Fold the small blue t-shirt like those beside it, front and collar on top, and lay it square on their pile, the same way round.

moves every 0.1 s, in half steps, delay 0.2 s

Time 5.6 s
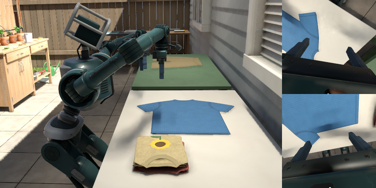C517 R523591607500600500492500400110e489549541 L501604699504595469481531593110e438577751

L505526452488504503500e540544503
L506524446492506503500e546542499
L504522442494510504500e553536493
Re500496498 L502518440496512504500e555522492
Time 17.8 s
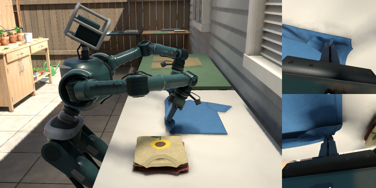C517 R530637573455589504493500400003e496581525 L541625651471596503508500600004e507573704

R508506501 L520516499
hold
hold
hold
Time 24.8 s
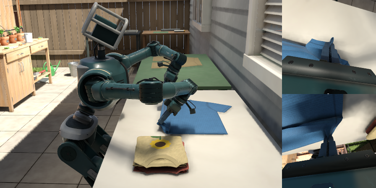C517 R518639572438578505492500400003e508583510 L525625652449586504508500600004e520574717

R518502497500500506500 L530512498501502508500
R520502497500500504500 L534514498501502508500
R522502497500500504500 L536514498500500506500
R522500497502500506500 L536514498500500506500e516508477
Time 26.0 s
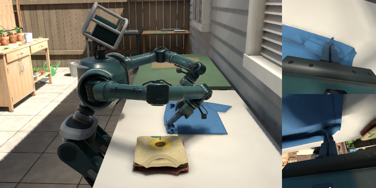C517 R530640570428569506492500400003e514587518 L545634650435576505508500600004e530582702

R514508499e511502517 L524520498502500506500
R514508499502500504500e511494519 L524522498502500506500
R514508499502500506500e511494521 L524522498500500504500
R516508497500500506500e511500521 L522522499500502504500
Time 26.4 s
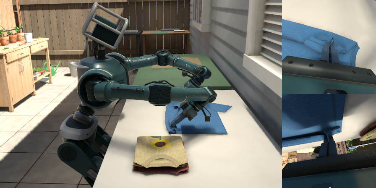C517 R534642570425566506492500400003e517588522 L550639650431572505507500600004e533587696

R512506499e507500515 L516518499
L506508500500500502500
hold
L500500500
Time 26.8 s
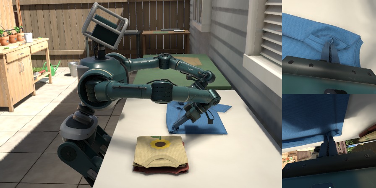C517 R536643570424564506492500400003e518588525 L554642650430571506508500600004e534590692

hold
hold
R500500500500500500511 L500500500500500500511
R500500498
R500500496500500502520 L500500500502500500521
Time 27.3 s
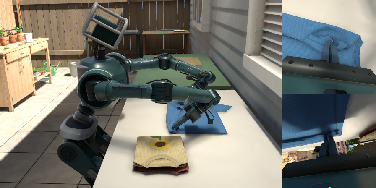C517 R536643570424564506492500400007e518588525 L554642650429571505508500600006e534590692

R500500494
R500500494500498500513 L502500500500500500513
R500498494
R500498496500500500506 L502498500500500500507
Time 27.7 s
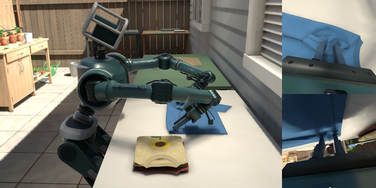C517 R536643569423564506492500400036e518588525 L554642650429571506508500600035e534590692

R502498496
R506496494500500498505 L504496498500500498504
R515488493500500494500 L512488499500500496500
R520478493501500492503 L520478499501500492503
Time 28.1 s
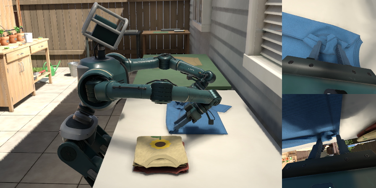C517 R537643568424564506493500400047e518587525 L554642650430571506508500600046e534589691

R528472494499500488500 L526470498499500490500
R534468494499500486500 L530468496499500488500
R536468496499500484500 L532470496499500486500
R536472496499500484500 L532470498499500484500e499468488
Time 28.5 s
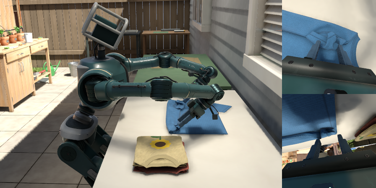C517 R543637566430571506492500400050e518584525 L560636649435576505508499600049e534586689

R536474496497500482500 L532474498499500482500e499470490
R536474496497500480500 L534476496499500480500
R538474497497500478500 L534476496497500478500
R538474499500500476500 L536476496497500478500
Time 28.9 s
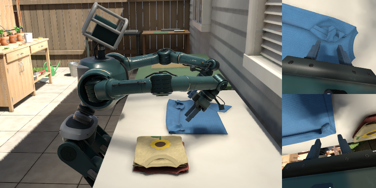C517 R551631565440580504492500400050e518579527 L567630649446584505508499600049e534580687

R542476499498500472500 L538478497498500474500
R544476495498500470500 L538478495498500472500
R546474497498500468500e492470499 L542476495498500470500
R546476497498500468500e488470497 L542478495498502468500
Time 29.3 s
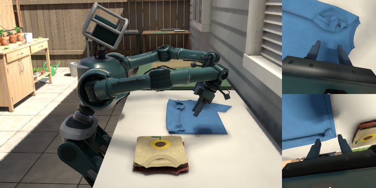C517 R560625565458591503492500400050e517574528 L575624648463593503507500600049e533575687

R548476497496500466500 L544480495496500464500
R546478495496500466500 L544482495496500466500
R530486498499500478500 L526488498499500480500
R510496499501500492500 L508496499
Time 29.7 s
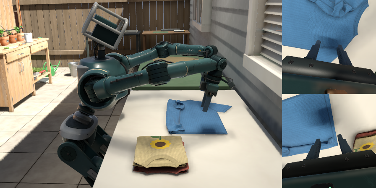C517 R571620564482598501493500400050e515568527 L585620647488599501508500600049e531570690

L502500500500500498500
hold
R500500500
R502502500 L496500500
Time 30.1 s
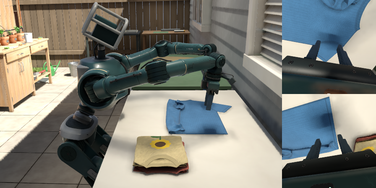C517 R572619564486599501493500400050e514568526 L586619647492600501508499600049e531570690

R510506499500500498500 L476500504498500498500
R520508499498500496500 L453500509498500496500
R528512500498500496500 L437502514498500494500
R534518498500500496497 L429506513499500492500e465482570
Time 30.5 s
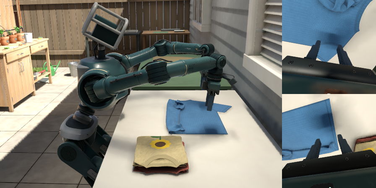C517 R574620564487599501492500400050e515569528 L581619647493600501508500600049e528569697

R534520498500500494497 L427512513499500490500
R534524498498500494500 L427514513499500490497
R532528500498500494500 L429520513499500490500
R530532500498500494500 L435526512499500490500
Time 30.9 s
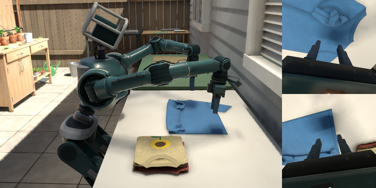C517 R582624563491600501492500400047e518572532 L565622650502600500508500600046e521566711

R528532498499500492500 L443528510499500490500
R524534500501500492500 L451532511499500490500
R522534501500500494500 L459536507499500492500
R518534499498500494500 L468536506499500492500e487508517
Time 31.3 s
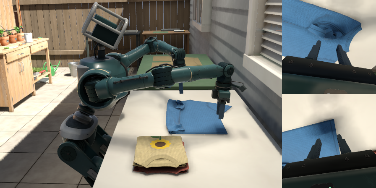C517 R588632563496600500492500400047e521576535 L552628653511599499508500600046e515568721

R514530499 L478532505499500492500e489504513
R508524501500500496500 L484526503500500494500
R504516500 L492516501500500498500
hold
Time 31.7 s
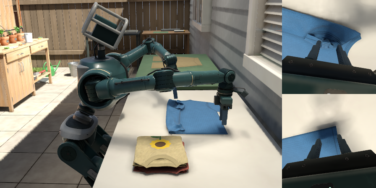C517 R591639563499600500492500400047e522580536 L547635654517599498508500600046e512570724

R500500500
hold
L500502500
L500508498
L498514494
L499520492
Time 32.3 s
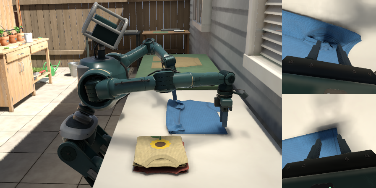C517 R591639563500600500492500400047e522580536 L547636654517599498508500600046e513570724

L501522492500500498500
L500522494
L500518494
L500510496
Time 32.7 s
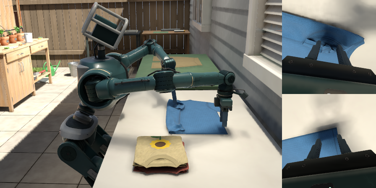C517 R591639563500600500492500400047e522580536 L547641652517598498508500600046e515572723

hold
hold
L500500500500500500487
hold
hold
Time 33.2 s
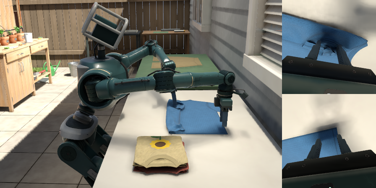C517 R591639563500600500492500400047e522580536 L547643652517598498508500600046e515572722

hold
L500500500500500500487
hold
hold
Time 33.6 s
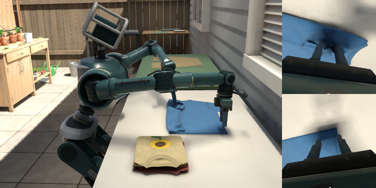C517 R591639563500600500492500400047e522580536 L547643652517598498508500600029e515572722

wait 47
L500500500500500500490
hold
hold
L500500500500500500497
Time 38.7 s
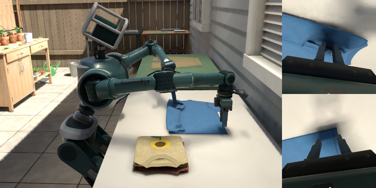C517 R591639563500600500492500400047e522580536 L547643652517598499508500600014e515572722

hold
L500500500500500500504
L500500500500500500495
hold
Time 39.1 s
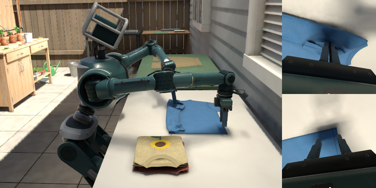C517 R591639563500600500492500400047e522580536 L547643652517598498508500600006e515572722

hold
hold
hold
hold
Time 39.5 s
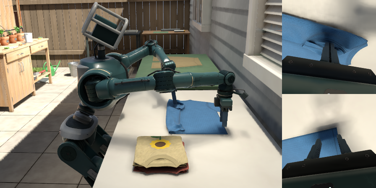C517 R591639563500600500492500400047e522580536 L547643652517598498508500600002e515572722

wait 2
L508486501501500508500
L514474501503500518500
L518472499503500520500
L518474499503500520500
L518478499501500520500
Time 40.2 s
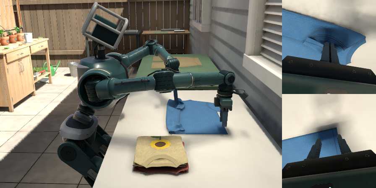C517 R591639563500600500492500400047e522580536 L549638652507600500508500600002e517571720

L518482497501500520500
L520488499503500518500
L522492499503500518500
L522498499501500518500
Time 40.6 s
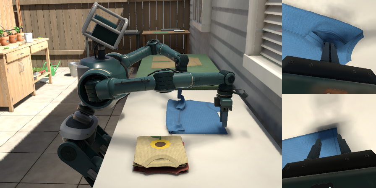C517 R591639563500600500492500400047e522580536 L553634651491600501508500600002e520571715

L520502497501500518500
L522504497503500518500
L524506500503500518500
L524508500501500518500e520508463
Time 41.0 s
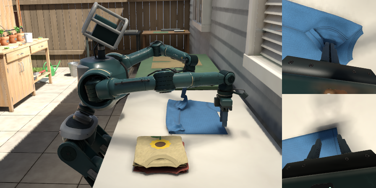C517 R591639563500600500492500400047e522580536 L558634651477597502508500600002e525573709

L524510498501500518500
L526514498503500516500
L526518500503500516500
L528520500503500516500
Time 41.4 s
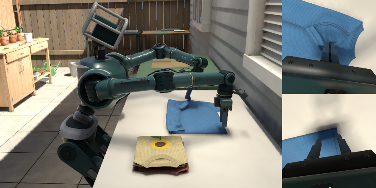C517 R591639563500600500492500400047e522580536 L564636651463593503508500600002e530577700

L526522498501500516500
L516516499
hold
hold
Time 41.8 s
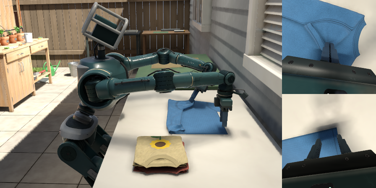C517 R591639563500600500492500400047e522580536 L569640650453588504508500600002e533582691

hold
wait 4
L500500500500502502511
L500500500500502502522
L500500500500500500500
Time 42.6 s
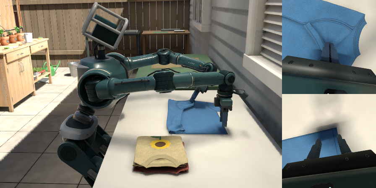C517 R591639563500600500492500400047e522580536 L569640651454589504508500600002e533582691

L500500500500500498520
hold
L500498500500500498506
L502498500
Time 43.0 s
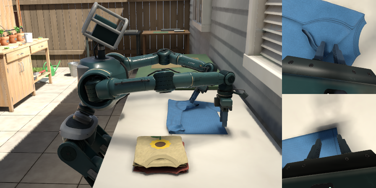C517 R591639563500600500492500400047e522580536 L569640651454589504509500600032e533582691

L504496498500500498500
L510488497500500494500
L516476497499500490504
L522468497499500488500
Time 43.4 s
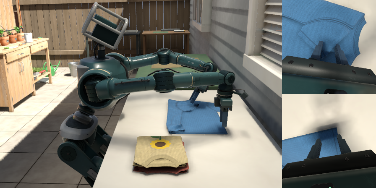C517 R591639563500600500492500400047e522580536 L569639650455589504508500600036e533581691

L530468496499500486500
L534474494499500484500
L536484494499500482500
L542490495497500478500
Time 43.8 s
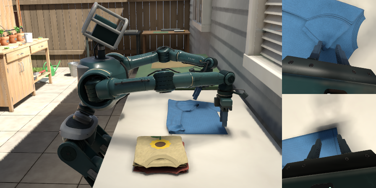C517 R591639563500600500492500400047e522580536 L575633650464593503508500600040e533577690

L549494493498500474500
L557498494498500472500
L561500492498500470500
L563500492496500468500
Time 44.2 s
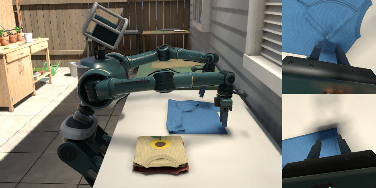C517 R591639563500600500492500400047e522580536 L585631648481598502508500600040e533576688

L565500492496500468500
L561500494498500470500e501494492
L557502494498500472500
L550500495498500476500
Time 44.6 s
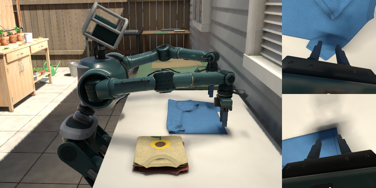C517 R591639563500600500492500400047e522580536 L599631647505600499508500600040e533575687

L544504495497500480500
L542512495499500480500
L538518495499500482500
L536520494497500484500
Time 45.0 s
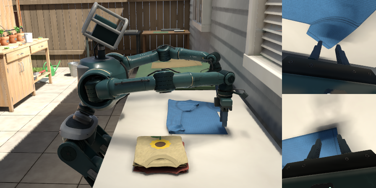C517 R591639563500600500492500400047e522580536 L610631645523597498508500600040e534577685

L534524496499500484500
L530530498499500486500
L528528498499500488500
L516516499
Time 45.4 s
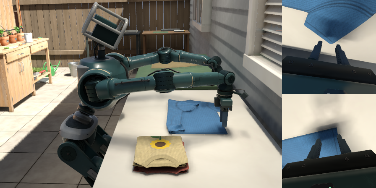C517 R591639563500600500492500400047e522580536 L618636644535594497508500600040e535581683

L504504498
hold
hold
R502508500500500500493 L502508500
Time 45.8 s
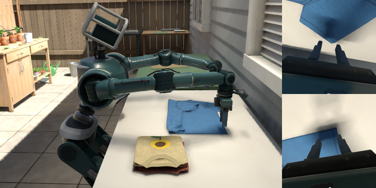C517 R591639563500600500492500400047e522580536 L621639644538592497508500600040e535582683

R504518498 L504516500
R504526496 L504522502500500498500
R504526496 L504522502
R504524498 L504520502498498500500
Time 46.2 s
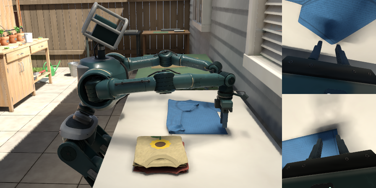C517 R592643563500600500492500400040e522582536 L622642644539592497508500600040e535584682

R504520498 L504516500
R502512500 L502510500500500500500
hold
R500500500
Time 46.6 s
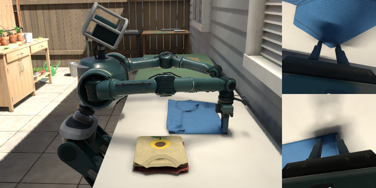C517 R593647563500600500492500400040e523584537 L622646645539592497508500600040e535586682

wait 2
R500502500 L502502500
R500504500 L502504500
R500506500 L502506500
R500506500 L502506500
R500508500 L502506500
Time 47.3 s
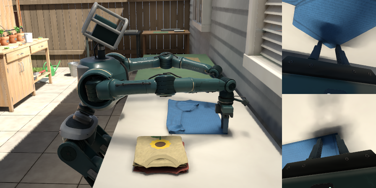C517 R593647563500600500492500400040e523584537 L623646645539592497508500600040e536587681

R500508500 L502506500
R500508500
R500508500 L500508500
hold
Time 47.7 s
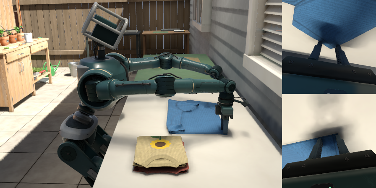C517 R593649563500600500492500400040e523585537 L623646645539592497508500600040e536587681

R500508500500500500500 L502508500
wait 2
L500510500
R500508500500500500493 L500510500500500500494
hold
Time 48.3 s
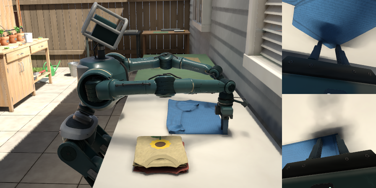C517 R593649563500600500492500400040e523585537 L623646645539592497508500600040e536587681

R502508502500500502494 L502510500500500502490
R502508504
R502508506500500500494 L500510500500500500492
R500508506
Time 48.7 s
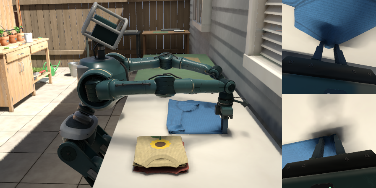C517 R593649563500600500492500400028e523585537 L623646645539592497508500600029e536587681

R500508504500500500494 L500510500500500502495
R502508506
R502508506500500502494 L500510500502500502494
R500510506
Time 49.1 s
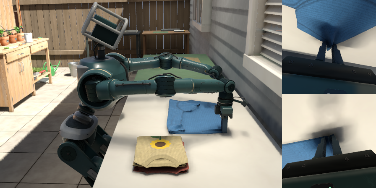C517 R593649564501600500492500400016e523585537 L623646645540592496508501600017e536587681

R500510504500500500497 L500510502500500500497
R500508506
R502508504500500500495 L500510502500498502495
R502508506 L500512502502498502500
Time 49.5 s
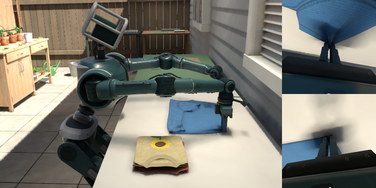C517 R593649565501600500492500400007e523585538 L623646644540592496508501600006e536587681

hold
R500510504
L500510502
R500508502
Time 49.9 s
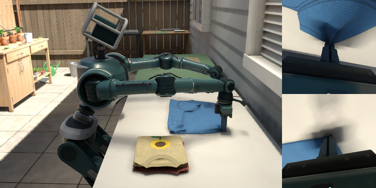C517 R593649566501600499492500400003e523585539 L623646644540592497507500600003e536587681

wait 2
R498502502500498498500 L492494501
R496496502501498492500 L482478503500500500500
R494490500501500490500 L476464502
R492484499501500490500 L474462502500502498500
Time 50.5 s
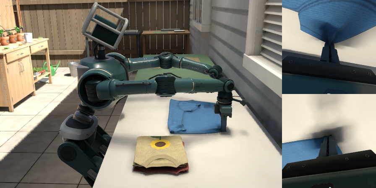C517 R593648566504600500492500400003e522584536 L621644645540592497507500600003e535584684

R492486499499498490500 L474464502
R492486499499498490500 L472466502500500498500
R490488499499500490500 L472466502
R490488499501500488500 L470468502500500498500
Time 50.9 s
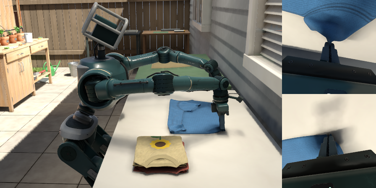C517 R591645566511599499493500400003e519580530 L615636645541591497508500600003e533577691

R490488499501500488500 L470472502500500496500
R490490499499500490500 L468472502
R488490501499500490500 L466472502498500498500
R486490501499500488500 L464470504498500496500
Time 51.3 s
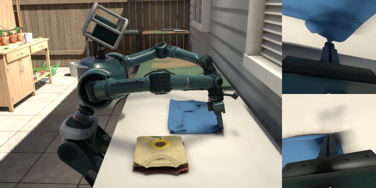C517 R588643566520598499493500400003e516577524 L608629646544590497508500600003e529572697

R486490499499500488500 L462470503500500496500
R484490499499500488500 L460472503500500496500
R482492499499500488500 L460476503500500494500
R482492499499500488500 L458478503498500494500e476476526
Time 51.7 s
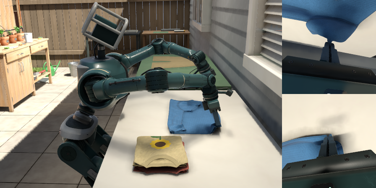C517 R585641566529596498493500400003e512574519 L600623646547588496508500600003e525567704

R484494501499500488500 L460482503498500494500
R484496501499500488500 L460486503500500494500
R484498499499500490500 L462494503500500494500
R486500499499500490500 L464500502498500496500
